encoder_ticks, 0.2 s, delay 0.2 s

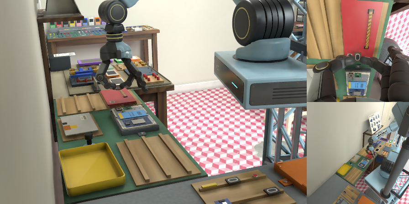R joints 78 47 63 127 -62 47 -167, 510 -233 66, 0 1 -100, -97 -24 0, 12, tips 0 -19 159, 30 94 177, 0 16 162, -30 94 177. Torso joints 477. Base. Camera 428 1025 442, -4 -94 -33, -100 5 -4
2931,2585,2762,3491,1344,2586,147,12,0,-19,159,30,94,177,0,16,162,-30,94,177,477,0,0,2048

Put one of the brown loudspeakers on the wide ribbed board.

2916,2638,2722,3410,1323,2603,97,0,0,-14,156,30,94,177,0,5,156,-30,94,177,477,0,0,2048
